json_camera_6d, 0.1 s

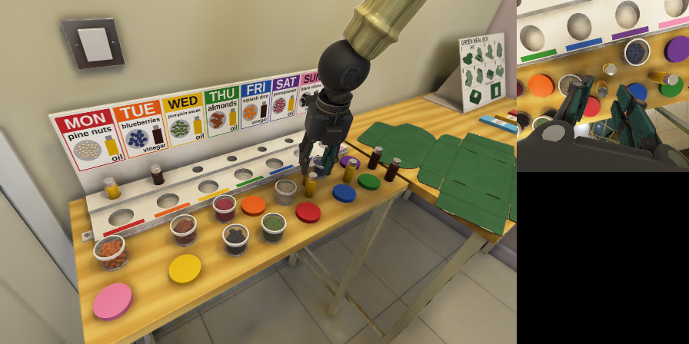R 135 -22 625, -6 70 72, 100 1 7, 42. Base. Camera 1328, 5 -78 -62
{"arm": {"position": [0.135, -0.022, 0.625], "rotation": [-0.039, -0.718, 0.695, 0.998, 0.010, 0.067], "gripper": 0.042}, "base": [0.000, 0.000, 0.000]}

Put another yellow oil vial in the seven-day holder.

{"arm": {"position": [0.136, -0.018, 0.627], "rotation": [-0.040, -0.718, 0.695, 0.998, 0.010, 0.068], "gripper": 0.042}, "base": [0.000, 0.000, 0.000]}
